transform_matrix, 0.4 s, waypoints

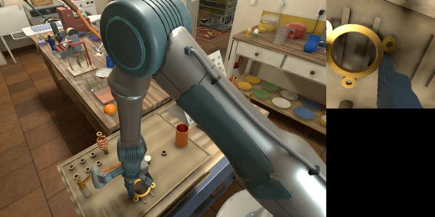R 464 90 35, 2 14 -99, 13 98 14, 73. Base. Camera 148 234 738, 52 -55 -66, -74 -67 -3
matrix: -0.991 0.131 0.015 0.464 0.132 0.982 0.138 0.090 0.003 0.138 -0.990 0.035; gripper: 0.073
base: 0.000 0.000 0.000

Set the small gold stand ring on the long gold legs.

matrix: -0.991 0.130 0.014 0.463 0.131 0.982 0.136 0.090 0.004 0.136 -0.991 0.057; gripper: 0.063
